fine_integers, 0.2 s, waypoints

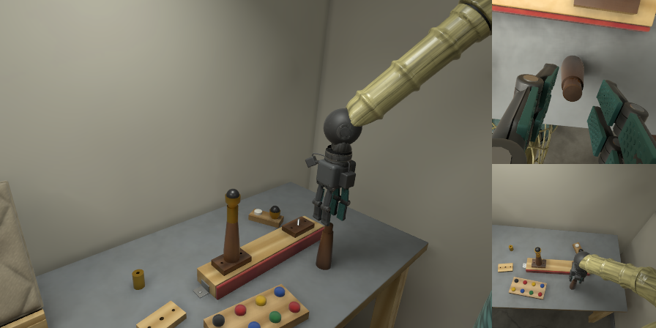R 560 -333 163, 1 -1 -100, -21 -98 1, 43. Camera 187 347 581, 66 -65 -36, -69 -72 3
56047,-33295,16288,31163,-3384,166,4305

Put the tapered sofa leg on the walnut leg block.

55909,-33181,14056,31159,-3366,167,4278
